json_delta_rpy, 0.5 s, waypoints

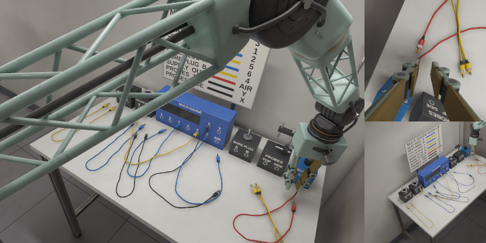R 883 -493 87, 2 -1 -100, -35 94 -1, 26. Base. Camera 193 -384 754, 70 37 -62, 52 -85 8

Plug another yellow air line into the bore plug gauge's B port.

{"arm": {"position": {"x": -33.8, "y": 118.4, "z": 0.6}, "rotation": {"roll": 0.5, "pitch": 1.0, "yaw": 32.0}}, "base": {"forward": 0.1, "left": 0.0, "turn_left": 0.0}}
